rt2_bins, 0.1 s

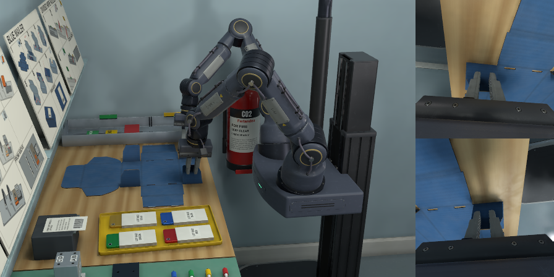R 411 -207 838, 11 25 -96, -99 9 -9, 16. L 415 21 837, 10 -25 -96, 99 7 8, 16. Base. Camera 586 1734 1641, -12 -92 -37, -99 13 0

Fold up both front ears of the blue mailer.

0 128 135 122 128 133 133 219 129 121 122 128 134 124 218 128 128 128
